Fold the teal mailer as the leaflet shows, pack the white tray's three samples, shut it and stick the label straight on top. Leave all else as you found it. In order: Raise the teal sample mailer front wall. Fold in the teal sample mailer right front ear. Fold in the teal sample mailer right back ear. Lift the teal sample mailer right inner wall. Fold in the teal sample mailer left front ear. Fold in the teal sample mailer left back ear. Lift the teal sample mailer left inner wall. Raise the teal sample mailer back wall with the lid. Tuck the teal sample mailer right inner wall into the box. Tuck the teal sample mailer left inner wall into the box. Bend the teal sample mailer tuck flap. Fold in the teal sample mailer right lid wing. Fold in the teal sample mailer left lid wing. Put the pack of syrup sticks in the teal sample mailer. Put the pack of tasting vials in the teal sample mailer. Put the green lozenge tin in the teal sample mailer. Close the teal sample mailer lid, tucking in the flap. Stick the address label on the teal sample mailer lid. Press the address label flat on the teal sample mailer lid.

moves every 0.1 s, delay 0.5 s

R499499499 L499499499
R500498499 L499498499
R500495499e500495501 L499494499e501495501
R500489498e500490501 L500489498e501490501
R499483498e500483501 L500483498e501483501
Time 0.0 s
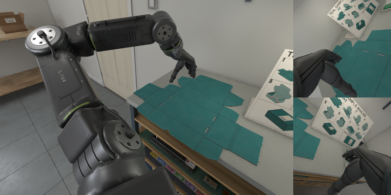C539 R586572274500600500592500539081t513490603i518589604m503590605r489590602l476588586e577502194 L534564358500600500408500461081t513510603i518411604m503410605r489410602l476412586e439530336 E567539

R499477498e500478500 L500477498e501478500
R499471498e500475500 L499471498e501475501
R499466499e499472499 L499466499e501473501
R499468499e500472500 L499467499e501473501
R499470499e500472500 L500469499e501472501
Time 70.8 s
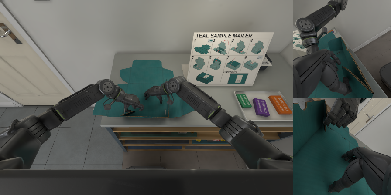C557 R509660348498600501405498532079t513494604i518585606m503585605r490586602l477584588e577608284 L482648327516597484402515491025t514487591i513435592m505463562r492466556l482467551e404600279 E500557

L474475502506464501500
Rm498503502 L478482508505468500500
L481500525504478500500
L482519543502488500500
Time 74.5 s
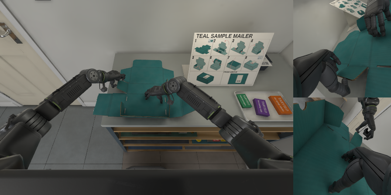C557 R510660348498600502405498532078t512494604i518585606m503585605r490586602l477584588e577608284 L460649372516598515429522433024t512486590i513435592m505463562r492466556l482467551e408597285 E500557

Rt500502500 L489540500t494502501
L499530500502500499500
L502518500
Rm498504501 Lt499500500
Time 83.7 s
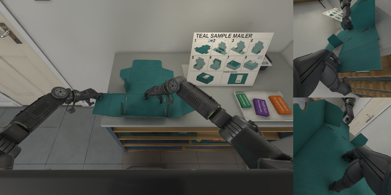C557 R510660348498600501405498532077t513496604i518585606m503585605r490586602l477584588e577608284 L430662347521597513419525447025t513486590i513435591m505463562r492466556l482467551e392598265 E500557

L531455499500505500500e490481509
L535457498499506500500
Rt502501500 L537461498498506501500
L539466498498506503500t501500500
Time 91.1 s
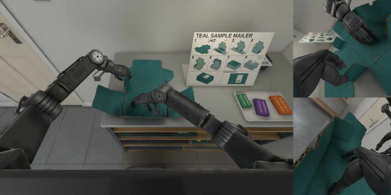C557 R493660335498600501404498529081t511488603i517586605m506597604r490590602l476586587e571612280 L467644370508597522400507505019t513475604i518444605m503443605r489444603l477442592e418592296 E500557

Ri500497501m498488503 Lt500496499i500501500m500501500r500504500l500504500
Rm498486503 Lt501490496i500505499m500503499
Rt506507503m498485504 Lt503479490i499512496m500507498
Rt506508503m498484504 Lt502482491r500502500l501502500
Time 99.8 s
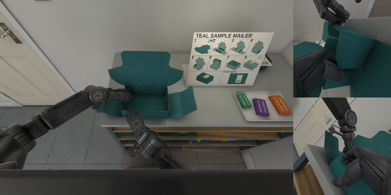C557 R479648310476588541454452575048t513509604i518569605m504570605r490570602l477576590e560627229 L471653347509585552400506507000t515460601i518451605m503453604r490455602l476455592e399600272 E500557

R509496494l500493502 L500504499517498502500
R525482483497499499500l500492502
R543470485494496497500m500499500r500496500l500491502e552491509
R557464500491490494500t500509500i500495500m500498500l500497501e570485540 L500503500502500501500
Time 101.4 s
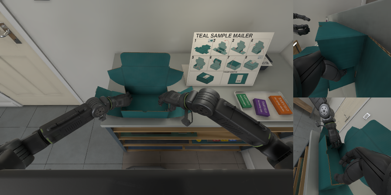C557 R523628321488599510421485559027t513520604i518558605m504560605r490559602l477560592e607600261 L471654346504565576400501505000t515461602i518451605m503453604r489455603l476454592e398605262 E500557

R570518505506501511500t500504499i500498500m500499500
R555541502509505516500t501512496i500494498m500496499
R537562499512510521500t499498500i500501500m500501500
R520576497515514524500t500505499i500497499m500498500
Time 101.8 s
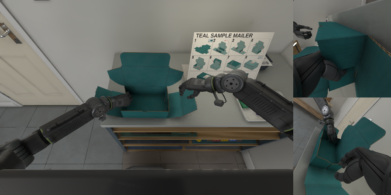C557 R547624333484598508412483544020t513523604i518555605m503556605r490555602l477556592e616586260 L471654346504565576400501505000t515461602i518451605m503453604r489455603l476454592e398605262 E500557

R508569496514514521500t499492503i500504502m500500501
R501547495509510514500t500500501i500500501
Rt499494502i500503501
Rt500496501 Lt499479488
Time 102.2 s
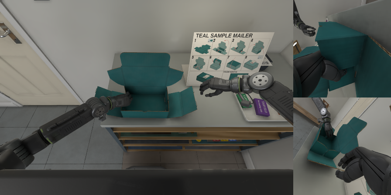C557 R572631336470594515416466543005t514534602i518549604m503553604r490553602l477556592e618587250 L471654346504565576400501505000t515461602i518451605m503453604r489455603l476454592e398605262 E500557

hold
hold
hold
hold
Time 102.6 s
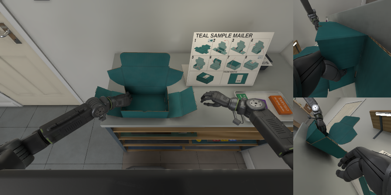C557 R575649336454583531432444547011t513529604i518552605m503553605r490553602l477556592e609602245 L471654346504565576400501505000t515461602i518451605m503453604r489455603l476454592e398605262 E500557

R498500500
R497500501
hold
R498500501
hold
Lt498480489i498524487r501502499
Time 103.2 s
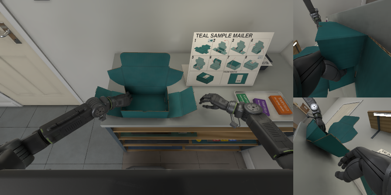C557 R575651336453582533433442547015t513526605i518553605m503553605r490553602l477556592e608603244 L471654346504565576400501505000t514461602i518451605m503453604r489455603l476454592e398605262 E500557

hold
hold
R496501501501501500500
R491504502501501501500
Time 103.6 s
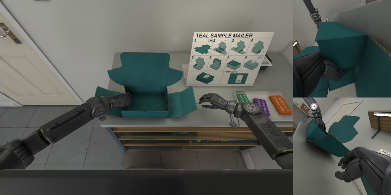C557 R574652336453582533433442547015t513526605i518553605m503553605r490553602l477556592e607604245 L471654346504565576400501505000t514461602i518451605m503453604r489455603l476454592e398605262 E500557

R482504502502500503500
R472502502503498505500t500499500i500501500m500501500r500501500l500501500
R468495501505496507500t500498500r500502500
R467487500505494507500t500499500r500501500
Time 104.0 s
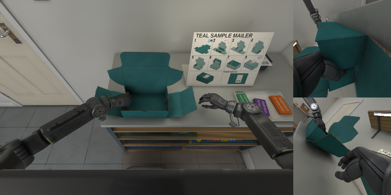C557 R574652337453582533433442547015t513526605i518553605m503553605r490553602l477556592e607604245 L471654346504565576400501505000t514461602i517452605m503453604r490455603l476454592e398605262 E500557

R470479500505493507500t500497500i500503500m500503500r500503500l500503500e496503504
R472473500504492506500t500499500i500501500m500501500r500501500l500501500
R471469500503491506500t500495500i500505500m500505500r500504500l500504500
R468468501503491505500t500499500i500501500m500501500r500501500l500501500
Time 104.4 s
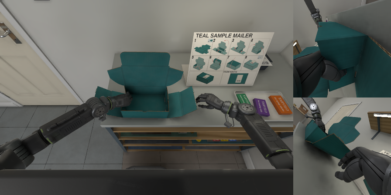C557 R568653337450579535435439545016t513525605i518554605m503554605r490554602l477556592e605606245 L471654346504565576400501505000t514461602i517452605m503453604r490455603l476454592e398605262 E500557

R463471501502491503500t500494500i500506500m500506500r500506500l500505500
R458475501501491502500t500499500i500501500m500501500r500501500l500501500
R455482501500491501500t500494500i500507500m500505500r500505500l500506500
R454489501500492500500t500499500i500503500m500501500r499500500l500501500e492503517
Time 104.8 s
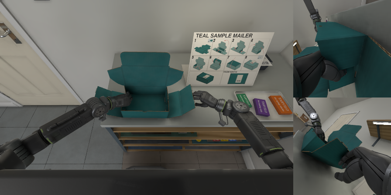C557 R558646337441573534437432537020t513523605i518556605m503556605r490556602l477558592e602608246 L471654346504565576400501505000t514461602i517452605m503453604r490455603l476454592e398605262 E500557

R455497501500494500500t500494500i500509500m500505500r500506500l500506500e489505516
R457503501500495500500t500499500i500505500m500501500r500501500l500500499
R462509500500496500500t500495500i500510500m500505500r500506500l500505500
R467514500500496500500t500499500i500505500m500501500r500501500l500502500
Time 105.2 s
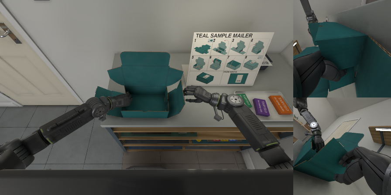C557 R544636338435571529436429529029t512518605i518559605m503560605r490561602l477562592e601608250 L471654346504565576400501505000t513461602i517452605m503453604r490455603l476454592e398605262 E500557

R476515500499496495500t500497500i500506500m500503500r500503500l500503500
R484513501496496488500t500501500i500503500m500499500r500499500l500499500
R491512501494495481500t500502500i500499500 Lt500479488i499523487r500501500
R494512501493494477500t501510499i500494500m500498500r500495500l500495500
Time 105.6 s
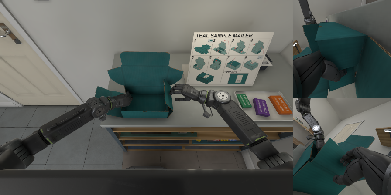C557 R531637338433571524434429525039t512515605i518567605m503564605r489565602l477566592e597610255 L471654346504565576400501505000t513461602i517452605m503453604r490455603l476454592e398605262 E500557

R496515501493494476500i500494500r500496500
R497517501494494475500
R497518501494493476500t501505500m500497500
R497518501495492477500
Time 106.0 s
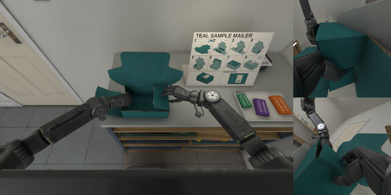C557 R525641338440578519426437523043t512513605i518572605m503565605r489566602l477568592e596610260 L471654346504565576400501505000t513461602i517452605m503453604r490455603l476454592e398605262 E500557

R499517501495492480500r500498500
R501515501497491483500t501506499i500497500m500497500l500497500
R502512500498491487500t501507499i500496500m500496500r500497500
R502510500499491490500t501508498i500495499m500496499
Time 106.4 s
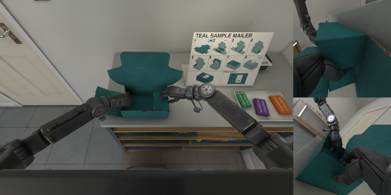C557 R524646338461592510411460521035t512518604i518566605m503564605r489564602l477564592e598604269 L471654346504565576400501505000t514461602i517452605m503453604r490454603l476454592e398605262 E500557

R503507500499492492500t501507498i500495499m501495499r500496499l500498500
R503507500499493493500t500507498i500496499m501494499l500498500
R503506499499494492500t500507499i500496500r501496499
R503506499499495492500t500507499i500496500m500494499
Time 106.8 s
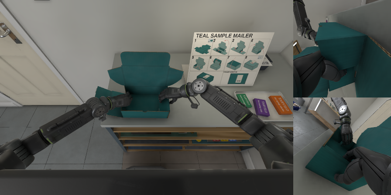C557 R525652338480598503403480513029t512522604i518564605m503562605r489563602l477561592e596602275 L471654346504565576400501505000t514461602i518452605m503453604r490454603l476454592e398605262 E500557

R502504499500497493500t500508499i500495500m500493499r501497500l500499500
R502502499t500509498i500493499m500492499r500497500l500498500
R501499499t500509497i500492498m500492498r500496500l500497500
R501498499t500511497i500492498m500491498r500496499
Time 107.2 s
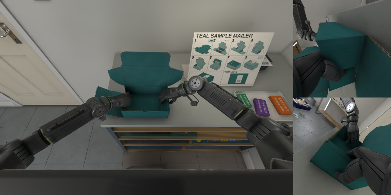C557 R526653339488599501401488505022t513526603i518560604m504560605r489560601l477559592e594601279 L471654346504565576400501505000t514461602i518452605m503453604r490454603l476454592e398605262 E500557

R501497499t501512496i500491498r500495499l500498500
R501496499t501513496i500491498m501491498
R501495500t501515495i500490498m501490497l500498500
Rt501517494i499490497r500496499
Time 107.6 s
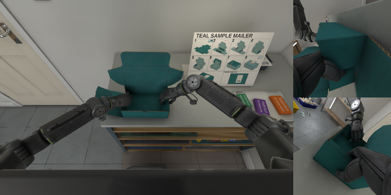C557 R527654338494600501400494502017t513529603i518558605m503558605r490558602l477557592e593600280 L471654346504565576400501505000t514461602i518452605m503453604r490454603l476454592e398605262 E500557

Rt501518493i499489496m500489496l500498500
Rt501519492i499488496m500489496r500495499
Rt501520492i500488496m500488496
Rt501521491i500488496l500498500
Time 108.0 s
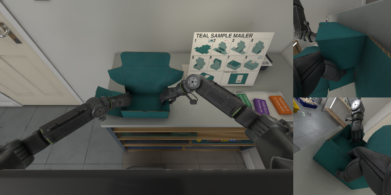C557 R526653338495600500400495502015t513529603i518557605m504556605r490556602l477555592e594599280 L471654345504565576400501505000t514461602i518452605m503453604r490454603l476454592e398605262 E500557

R501499500t501522490i500487496r501495499
Rt502524490i500486496m501488495l500498499
Rt502524489m501488495r501494498l501497499
Rt502525488i499486495m501487495r500494498
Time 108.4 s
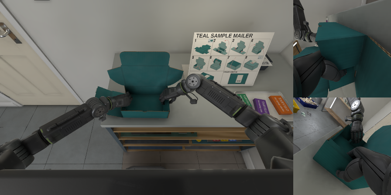C557 R527653338495600500400495502013t513530603i517555604m503555605r489555602l477554592e594599280 L471654346505565576400502505000t514461602i518452605m503453604r490454603l476454592e398605262 E500557

hold
hold
R500499500500500500500
hold
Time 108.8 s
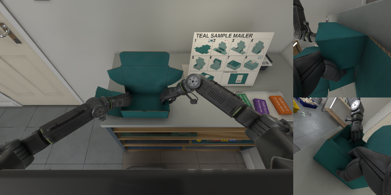C557 R527653338495600500400495502011t513531603i518554605m503554605r490554602l477553592e594599280 L471654346505565576400502505000t514461602i518452605m503453604r490454603l476454592e398605262 E500557

R499498500
R498496501
R498495501500500500500
R499495501
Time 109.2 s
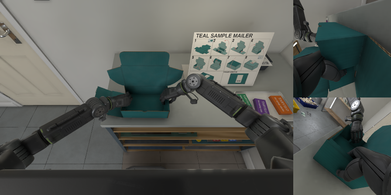C557 R527653338495600500400495501010t513531603i517553604m504553605r490553602l478553591e594599280 L471654346505565576400502505000t514461602i518452605m503453604r490454603l476454592e398605262 E500557

R499496500
R499497500500500501500
hold
Rt501525488m500488494l501499500
hold
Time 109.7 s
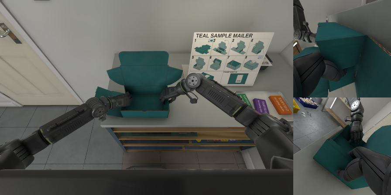C557 R526652339495600500400495501010t513531603i517553604m504553605r490553602l478553591e593599281 L471654346505565576400502505000t513461602i517452605m503453604r490455603l476455592e398605262 E500557

hold
R501507500500500504500t500522491i500488496e501501498 Lt500480489i499523488r499500500
R502515500500500508500t500517494i500491497m500490495r501496499l500499500
R503519499500501509500t499514495i500493498m500491495
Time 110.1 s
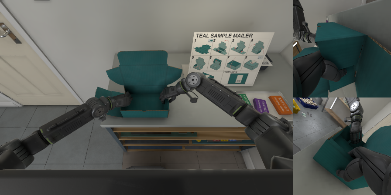C557 R526651339495600500400495501010t512531603i517553604m504553605r490553602l478553592e593599281 L471654346505565576400502505000t513461602i517452605m503453604r490455603l476455592e398605262 E500557

R503519499501501508500t499512496i499495498m501492496r500497499
R502519499t499511496i500497499m501494497r500498500
R501520499500500502500t500508497i500498499 Lr500499500
R500518499t501508498i500499500
R501518499t503511497m500499501r500499500l499500500 Li499522488r501504498l499500500
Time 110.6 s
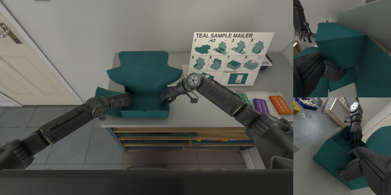C557 R526653339490599500401490500011t512530604i518552604m503552605r490553601l478553592e593600280 L471654346504565576400501505000t513461602i517452605m503453604r489454603l476455592e398605262 E500557

R501518499t503511497
R501518499t503511497
Ll501500500
Rl500499500
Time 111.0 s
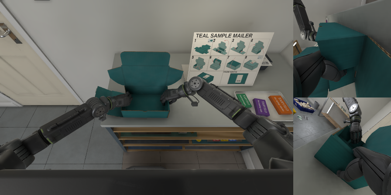C557 R527657339484599501401484501009t510530603i518551604m504550603r490551602l478552592e592602280 L471654346504565576400501504000t513462602i517452605m503453604r489454603l476454592e398605263 E500557

R502511498
R502507498t502511497i500501500
R502506498t502507498m500501500r500501500l500502500
Rt501500499i500503501m500504500r500503500l500503500
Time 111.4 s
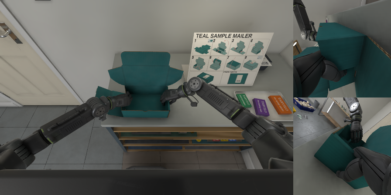C557 R527658340485599502401485501010t511528604i518551604m504550604r490551602l477552592e592602281 L471654347504565576400501504000t513462602i518452605m503453604r489455603l475454592e399605263 E500557

Rt501496501i500504502m500505501r500505501l500505500
Rt501495501
Rl501503500
R502505498t501497500i500501500m500502500r500502500l501503500
